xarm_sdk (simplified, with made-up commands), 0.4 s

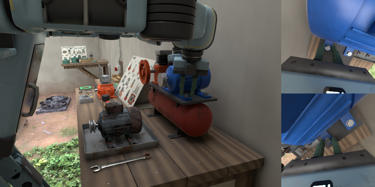R 570 -99 191, 0 16 -99, 87 -49 -8, 25. L 656 70 192, 1 -17 -99, -100 -6 0, 25. Base. Camera 185 -695 378, 32 91 -26, 94 -34 -2
right.set_servo_cartesian([570.1, -99.4, 191.2, -175.5, -7.8, 59.7])
right.set_gripper_position(197)
left.set_servo_cartesian([655.7, 69.8, 191.9, 179.8, -9.9, -86.7])
left.set_gripper_position(194)
base.move(0.0, 0.0, 0.0)

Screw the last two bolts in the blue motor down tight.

right.set_servo_cartesian([570.4, -99.1, 191.8, -183.5, -8.2, 112.0])
left.set_servo_cartesian([656.1, 70.7, 192.2, 172.0, -6.1, -34.3])
base.move(0.1, 0.0, 0.0)
